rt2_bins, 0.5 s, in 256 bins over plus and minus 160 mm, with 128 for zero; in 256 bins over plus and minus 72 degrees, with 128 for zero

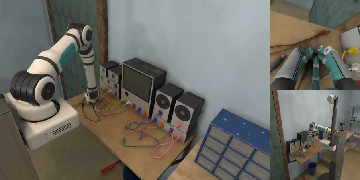R 518 352 19, 34 63 -70, 73 -64 -22, 15, tips 0 -16 147, 15 -5 147, 10 13 147, -5 14 146, -12 -8 146. Base. Camera -96 -623 853, 63 55 -55, 69 -72 7

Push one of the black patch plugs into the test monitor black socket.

0 128 128 137 128 128 128 220 128 128 128 128 128 128 128 128 128 124 127 128 126 131 128 128 128 128
